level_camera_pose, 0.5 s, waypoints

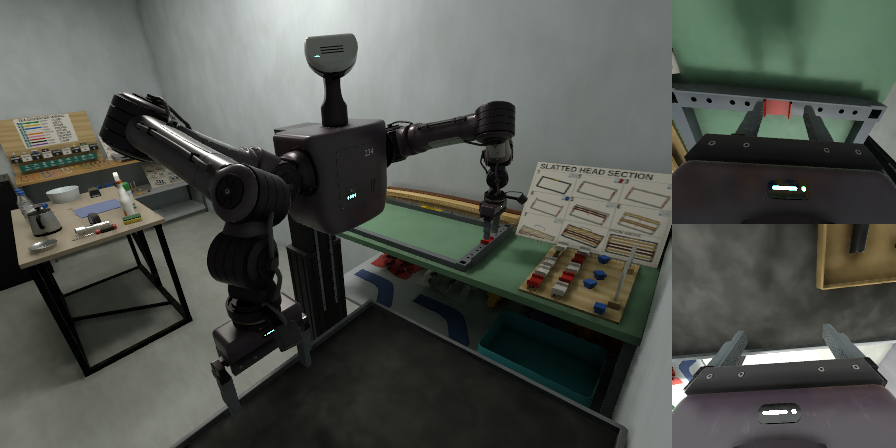R -129 399 353, 0 100 0, -73 0 -69, 110. L 516 565 1092, 0 100 0, -72 0 -69, 57. Base. Camera 1441, -4 40 91, 100 9 0
R468600338500600500427500431110 L629641523500600500428500431057 B500500500

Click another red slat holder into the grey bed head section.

L636641474499600500428500430060
